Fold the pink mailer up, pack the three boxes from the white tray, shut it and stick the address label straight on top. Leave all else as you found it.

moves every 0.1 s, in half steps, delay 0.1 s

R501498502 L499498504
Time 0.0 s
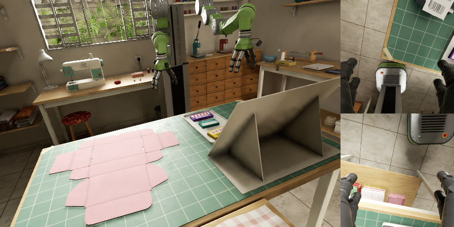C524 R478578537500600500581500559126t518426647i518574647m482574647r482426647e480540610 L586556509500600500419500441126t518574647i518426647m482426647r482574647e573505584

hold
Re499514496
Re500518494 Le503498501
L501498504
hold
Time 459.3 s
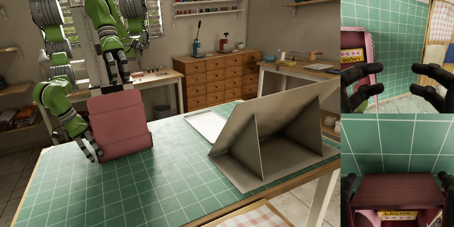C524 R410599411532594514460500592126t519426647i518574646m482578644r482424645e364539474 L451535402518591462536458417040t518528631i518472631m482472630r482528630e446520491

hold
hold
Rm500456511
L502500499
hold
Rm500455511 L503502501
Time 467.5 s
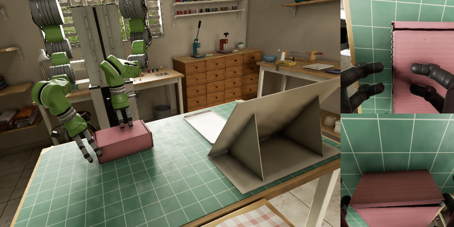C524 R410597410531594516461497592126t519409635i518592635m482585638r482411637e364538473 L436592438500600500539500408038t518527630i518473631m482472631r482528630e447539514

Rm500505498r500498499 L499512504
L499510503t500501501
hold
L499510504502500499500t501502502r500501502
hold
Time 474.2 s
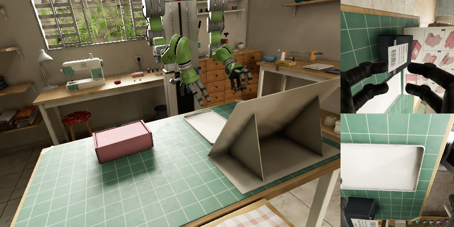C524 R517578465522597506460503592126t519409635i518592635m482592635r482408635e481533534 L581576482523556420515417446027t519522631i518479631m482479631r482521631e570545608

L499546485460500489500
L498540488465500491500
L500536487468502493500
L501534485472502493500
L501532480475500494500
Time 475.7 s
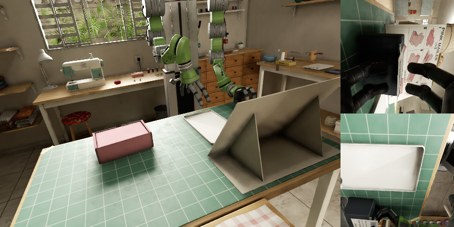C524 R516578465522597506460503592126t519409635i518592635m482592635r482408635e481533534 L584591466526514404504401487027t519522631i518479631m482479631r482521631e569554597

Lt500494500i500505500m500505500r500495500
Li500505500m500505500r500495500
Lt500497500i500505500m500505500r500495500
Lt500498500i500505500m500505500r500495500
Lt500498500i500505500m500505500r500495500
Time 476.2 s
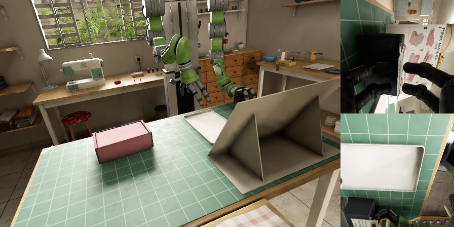C524 R516578465522597506460503592126t519409635i518592635m482592635r482408635e481533534 L584591466526514404504401487015t519516631i518484631m482484631r482516631e569554597

Lt500497500i500505500m500505500r500495500
Lt500496500i500505500m500505500r500495500
Lt500496500i500505500m500505500r500495500
Lt500496500i500505500m500505500r500495500
Lt500496500i500505500m500504500r500500499
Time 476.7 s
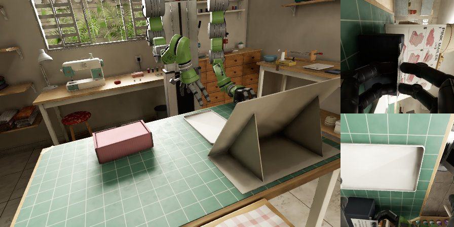C524 R516578465522597506460503592126t519409635i518592635m482592635r482408635e481533534 L584591466526514404504401487003t519511631i518491631m482492631r482509631e569554597

Lt500496500i500503500
Lt500500499i500501499m500502499r500497498
L500500500t500496496i500507495m500508495r500489495
Lt500492494i500513491m500513491r500484491
Lt500490493i500515489m500516489r500482489
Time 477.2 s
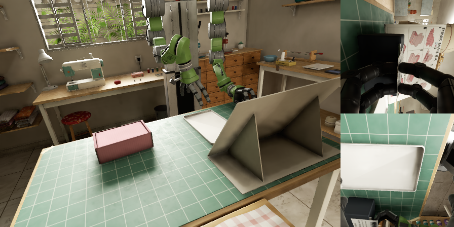C524 R516578465522597506460503592126t519409635i518592635m482592635r482408635e481533534 L584591466526514404504401487000t519508630i518495630m482495630r482508631e569554597

Li500514490m500515490
Lm500514490
hold
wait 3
R517494494499502503500t500503503i500497502m500497502r500504503 L497502510
R533490486499504504500t500509507i500492506m500492506r500510507 L495500517
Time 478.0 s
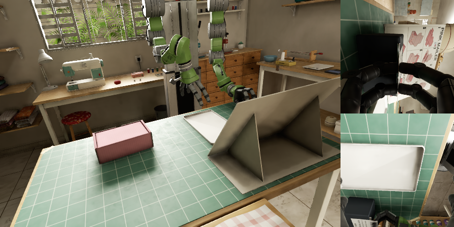C524 R516578465522597506460503592126t519409635i518592635m482592635r482408635e481533534 L584591466526513404504401487000t519508630i518496630m482496630r482508630e569554597

R539486484499504504500t500512508i500487509m500488508r500512508 L494500525
R540484486498504505500t500512508i500487508m500487508r500512508 L491496535
R538484488498504505500t500510506i500486507m500487507r500512506 L490486538503500501500
R538486486498504505500t500508503i500487504m500488504r500512504 L491474533504500501500
R539486484498504505500t500508501i500489502m500489502r500511502 L494456525507500502500
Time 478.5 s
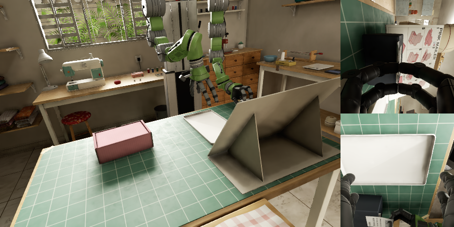C524 R526575461518598505463502593126t519423645i518577645m482578644r482423645e487530528 L583590471526515405504401486000t519508630i518496630m482496630r482508631e570553603

R541488483498504505500t500506500i500490501m500490501r500511501 L493442517510500503500
R540488481498504505500t500504500i500488500m500488500r500512500 L477438508517500505500
R539488484499504504500t500505500i500489500m500488500r500511500 L458444500524500506500
R537486485499504504500t500509500i500489500m500488500r500511500 L430462489528502507500e516500469
R538486486498504505500t500510500i500489500m500488500r500511500 L412476479532504507500e509508442
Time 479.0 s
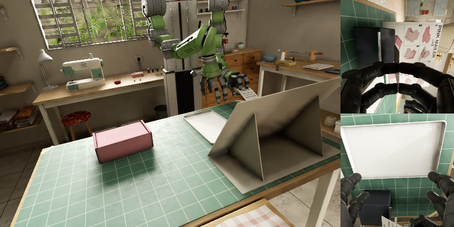C524 R538572455512599503467501594106t519435647i518557647m482557646r482443647e494526521 L576576475526530408509405471000t519508630i518496630m482496630r482507631e572549609

R539486484498504505500t500509500i500490500m500490500r500510500 L403482473535504509500e495510421
R539486484498504505500t500508500i500496500m500495500r500504500 L410484473532502507500
R539486484498504505500t500509500i500496500m500497500r500503500 L443490484521502505500
R537486485498504505500t500509500i500498500m500498500r500502500 L479496495
R538486486498504505500t500501500i500493500m500492500r500508500
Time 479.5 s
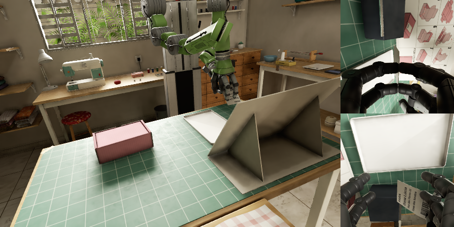C524 R547569451507600502470500595083t519448647i518547647m482547647r482453647e503520514 L556573469521552417513415450000t519508630i518496630m482496630r482507631e571551592

R540484488498504505500t500499500i500499500m500499500r500501500
R540486486498504505500t500499500m500501500r500501500
R539486484497504503500t500504500m500503500r500497500
R539488484497504503500
R535488485499504504500
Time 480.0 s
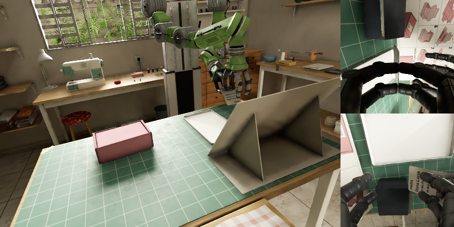C524 R558566446502600501473500596077t519452647i518545647m482544647r482456647e512512508 L556573469521553418513415449000t519508630i518496630m482496630r482507631e571551592

R521490493499502503500 L499498503
R506494500
hold
hold
hold
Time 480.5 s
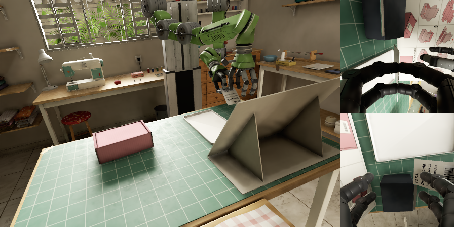C524 R563564444500600500475500597074t519455647i518545647m482545647r482454647e516507505 L556573469521553418513415449000t519508630i518496630m482496630r482507631e571551592

hold
R497500499
R497500499 L498500501
L498500501
hold
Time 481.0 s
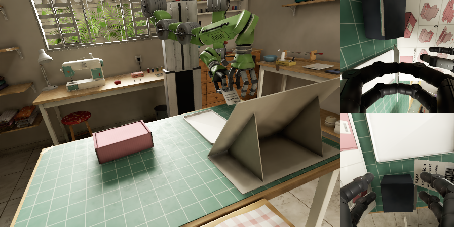C524 R563565444500600500475500597074t519455647i518545647m482545647r482454647e516507505 L556573469521553418513415449000t519508630i518496630m482496630r482507631e571551592

hold
B500498500
B500494501
B500488502
B500482503
B500475503
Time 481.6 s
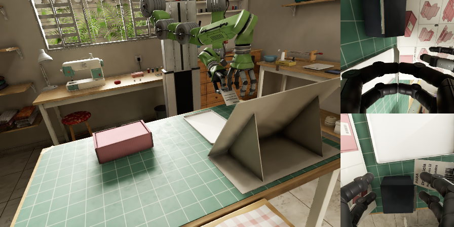C524 R562565443500600500475500597074t519455647i518545647m482545647r482454647e514507505 L555573469521553418514415449000t519508630i518496630m482496630r482507631e569551591

B501469504
B501463505
B500458506
B500453507
B501449508
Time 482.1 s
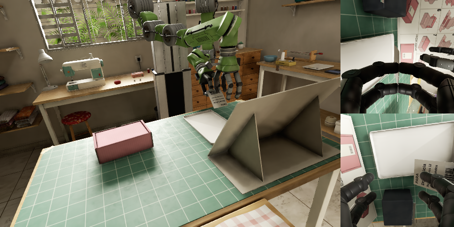C524 R547565439500600500473500596074t519455647i518545647m482545647r482454647e498507500 L539573465522553418514415449000t519508630i518496630m482496630r482507631e552551587

B501445508
B501441509
B501437509
B501435509
B501433510
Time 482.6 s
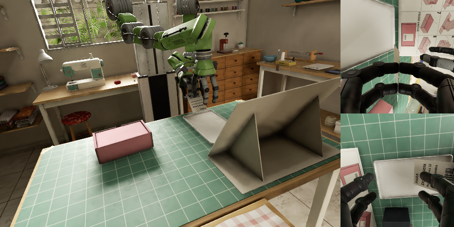C524 R520565431500600500470500595074t519455647i518545647m482545647r482454647e473507491 L512573457525553419516415450000t519508630i518496630m482496630r482507631e523551581

B501432510
B501432510
B501431510
B502432510
B502433510
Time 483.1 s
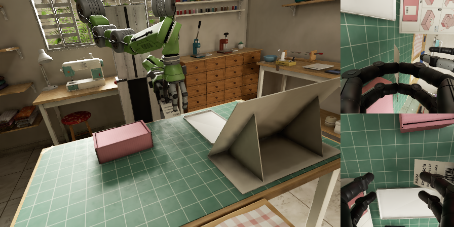C524 R493564423500600500466500594074t519455647i518545647m482545647r482454647e441507480 L484573448528553420518415450000t519508630i518496630m482496630r482507631e489551571

B501435510
B501437509
B501440508
B501443508
B500448508
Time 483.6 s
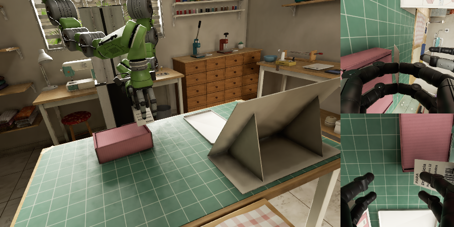C524 R463564411500600500463500593074t519455647i518545647m482545647r482454647e412507467 L454573436531553421520415451000t519508630i518496630m482496630r482507631e456551560

B500452507
B500457506
B501462506
B501468505
Lt499491495i500513491m500515489r500483488 B501474504
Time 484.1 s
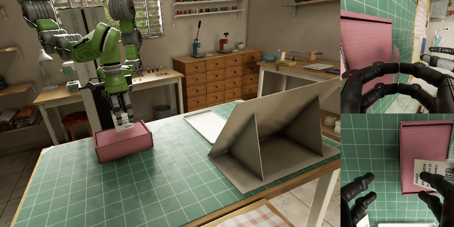C524 R445564404500600500461500592074t519455647i518545647m482545647r482454647e391507458 L435573428533553422521415451000t519508630i518496630m482496630r482507631e433551552

B500480503
B500486502
B500492501
hold
hold
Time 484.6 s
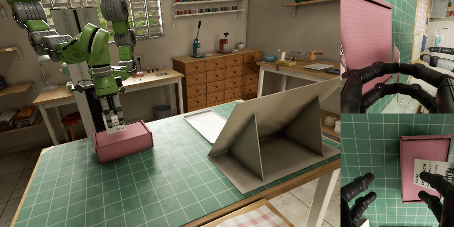C524 R439564401500600500460500592074t519455647i518545647m482545647r482454647e383507455 L428573425534553422521415452000t518507630i518496630m482496630r482507631e424551549

hold
hold
hold
hold
R494518500 L496514495
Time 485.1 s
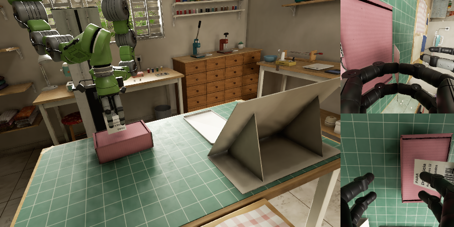C524 R439565401500600500460500592074t519455647i518545647m482545647r482454647e383507454 L429573425534553422521415452000t518507630i518496630m482496630r482507631e424551549

R494540500500498500500 L498532488
R494550500 L499538485500498500500
R496548499 L500536487
R494550502 L497530492
R494548506 L497522499
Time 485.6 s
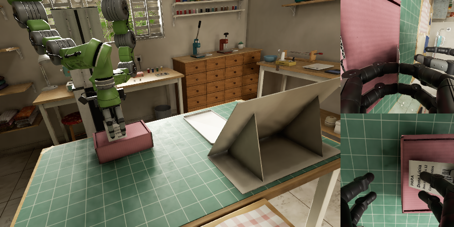C524 R439574401500600500459500591074t519455647i518545647m482545647r482454647e383510454 L429580422534553423522415452000t518507630i518496630m482496630r482507631e423551546

R493542509 L498510501
R494536508
R498530505
R499526503
R499524503 L498500501
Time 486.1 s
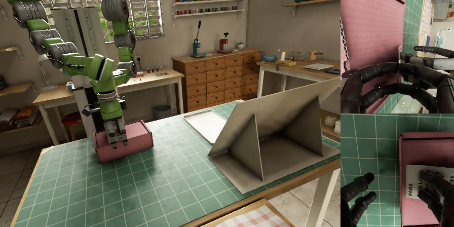C524 R438586402500600500459500591074t519455647i518545647m482545647r482454647e382514455 L429583422534553422522415452000t518507630i518496630m482496630r482507631e423552546

R498520501499500498500
R497516503
L498498501
hold
hold
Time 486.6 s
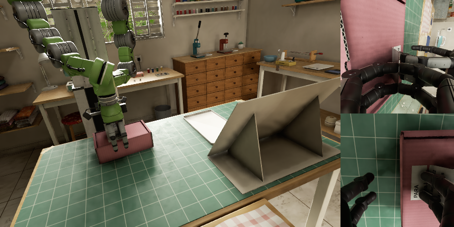C524 R438588402500600501459499591075t519455647i518546646m482546646r482454647e383513454 L429584422534553423522415452000t518507630i518496630m482496630r482507631e423552546

Rm500499501 Lt501494496i500510494m500512492r500486491
Lt500498498i500504498m500504497r500495497
Ri500499501 Lt500501500i500499500m500499500r500501500
Rm500499501 Lt500502500
Lt500502500i500498500m500498500r500502500
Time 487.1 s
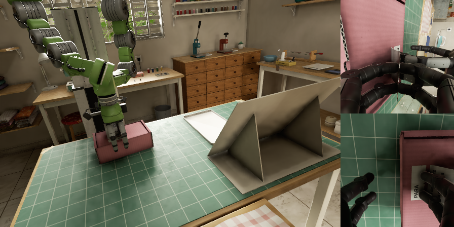C524 R438588402500600501459499591075t519455647i518546646m482546646r482454647e383513454 L429583422534553422522415452000t518509630i518495630m482495631r482508631e423552546

Lt500502500i500498500m500498500r500503500
Lt500505500i500493500m500492500r500506500
Lt500507500i500490500m500488500r500507500
Rm500499501 Lt500504500i500492500m500488499
Ri500499501 Lt500502500m500491499
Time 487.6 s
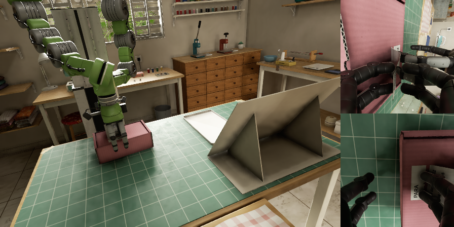C524 R438588402500600501459499591075t519455647i518546646m482546646r482454647e383513454 L429583422534553422522415452012t518515630i518487630m482486630r482515631e423552546

Lm500494500r500501499
hold
Lm500499501
Lm500501501
hold
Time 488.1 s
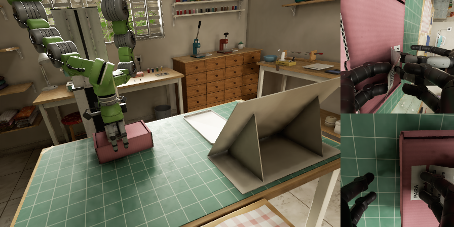C524 R438588402500600501459499591075t519455647i518545646m482545647r482454647e383513454 L429583422534553422522415452016t518516630i518484631m482479630r482516630e423552546

Lm500502501
Lm500502500
Lm500503500
hold
Lm500502500
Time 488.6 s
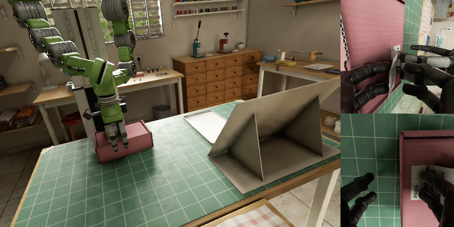C524 R438588402500600501459499591075t519455647i518545646m482545647r482454647e383513454 L428583422534553422522415452016t518516630i518484631m482483631r482516630e423552546

L498500505m500502500
Ri500500502 L496500512
L492498518
L488498521
Ri500499501 L484496531
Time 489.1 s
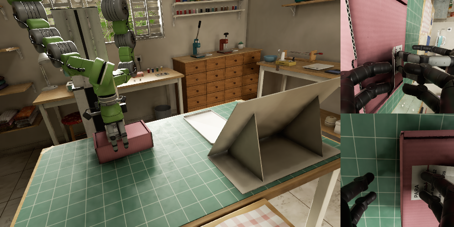C524 R438588401500600501459499591075t519455647i518546647m482546647r482454647e383513454 L428584424535553422522415452016t518516630i518484631m482483633r482516630e424552547

L481494541m500501499
L476482551
L474478558m500499500
L483484540
hold
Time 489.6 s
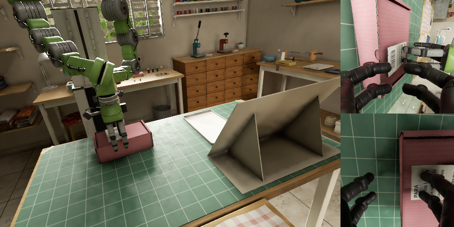C524 R438588402500600501459499591075t519455647i518545647m482546647r482454647e383513454 L422580437534553422522415452016t518516630i518484631m482484631r482516630e428550556

Ri500499500
Rm500499500 L499500498
R496512501t500502500i500498500m500497500r500502500 L503498503
R497500503t500508500i500492500m500492500r500508500 L530490523503500501500
R495486504t500512500i500488500m500488500r500512500 L558482543505500502500
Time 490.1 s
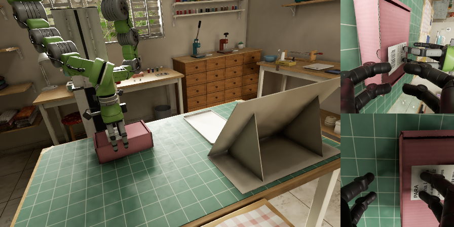C524 R438588402500600502459499591073t519456647i518545647m482545647r482455647e383513454 L422579438534553423522415451016t518516630i518484631m482484631r482516630e429550558

R491478516t500512500i500488500m500488500r500512500 L571480555507500502500
R486480531495500498500t500510500i500489500m500488500r500511500 L572478557507498502500
R479488543t500504499i500494499m500494499r500507499 L569476556507498502500
R475494549497500499500t500502500i500499500m500498500r500502500 L568478554507498502500
R475498549t500502500i500498500m500498500r500502500 L570480553505498502500
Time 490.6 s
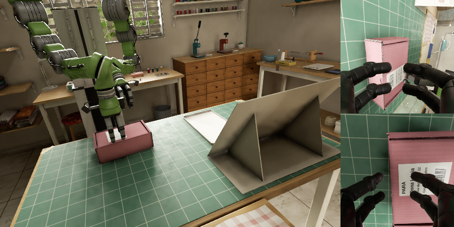C524 R435584408501600498459502591043t519470646i518530646m482530646r482471646e378521461 L442574452533559426524419446016t518516630i518484631m482484631r482516630e426545574

R478500544498500501500t500507498i500491498m500491498r500509498 L567480550505500502500
R486500531t500501500i500498500m500498500r500502500 L546486534504500501500
R492500518 L526492518
R495500510i500503501 L514494510
R494500508500500500500 L512496510
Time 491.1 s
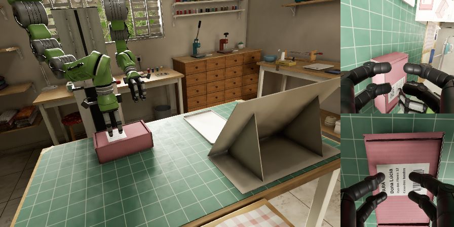C524 R431584417501600497459503591039t519473646i518527646m482527646r482473646e372528469 L454570461532562428526422443016t518516630i518484631m482484631r482516630e412541579

R493498511r500499500 L513496512502498499500
R493498511 L511496513
R493500511 L510494511503500501500
R494498508 L511496513
R494498508499500498500 L511500513
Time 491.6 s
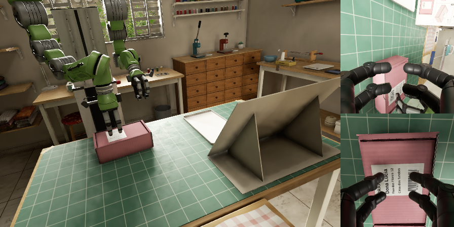C524 R430584419501600497459504591040t519472647i518528646m482528646r482472647e371529471 L458569464532563430526423442016t518516630i518484631m482484631r482516630e408540578

R493500511 L512500510
R494504513 L511494507502500499500
R494512513 L506492504
R494520513
R496524508
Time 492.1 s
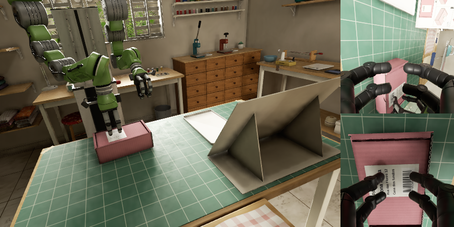C524 R429586422502600496459504591040t519472647i518528646m482528646r482472647e369531473 L461569466532564430526423441016t518516630i518484631m482484631r482516630e405541577

R497520503
R498512501
R496512501
Ri500500501
Rm500501501
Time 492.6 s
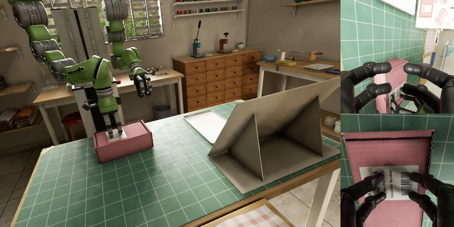C524 R429589422502600496459504591040t519472647i518528646m482527646r482472646e368532473 L461569466532564430526423441016t518516630i518484631m482484631r482516630e405542576

hold
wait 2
R494472500
R488436496i500501502m500502501
R468420482i500500501m500501500
R442434474501500502500i500500499m500499500
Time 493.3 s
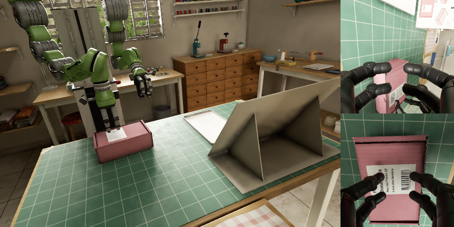C524 R427580421502600496459504591041t519472647i518529647m482529647r482472646e368531473 L461569466532564430526423441016t518516630i518484631m482484631r482516630e405542576

R425448468i500499499m500499500
R416456462503500503500
R416460460
R417462459503500503500
R417462459503500503500
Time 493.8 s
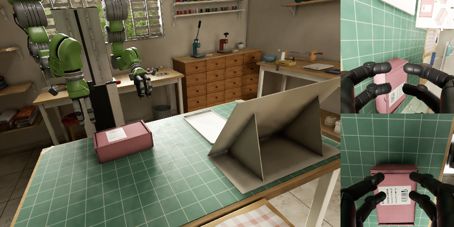C524 R407568412501600498459503591040t519472647i518528647m482528647r482472646e360526471 L461569466532564430526423441016t518516630i518484631m482484631r482516630e405542576

R421462464503500503500
R450476480503500501500
R481490494
hold
hold
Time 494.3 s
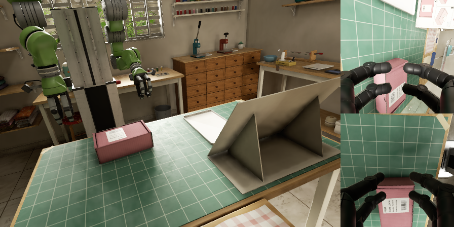C524 R394562405501600500459500591040t519472647i518528647m482528647r482472646e355522468 L460569466532564430526423441016t518516630i518484631m482484631r482516630e405542576

hold
hold
hold
R501498502
hold
hold
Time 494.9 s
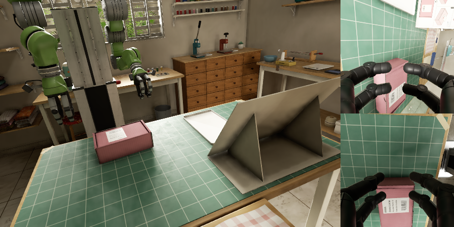C524 R395562405500600500459500591040t519472647i518528647m482528647r482472646e355522468 L461569466532564430526423441016t518516630i518484631m482484631r482516630e405542576

hold
R499494503t500495500i500506500m500506500r500495500 L499496503t500506500i500494500m500494500r500506500
R499490503t500489500i500511500m500511500r500489500 L499492503t500512502i500489500m500489500r500511500
R498490501t500484500i500516500m500516500r500484500 L498488501t500515501i500484501m500484501r500516501
R498490501t500483500i500518500m500518500r500482500 L498488501t500515506i500482509m500482509r500518509
R499490503t500482500i500519500m500519500r500481500 L499490503t500515512i500485514m500485514r500515514
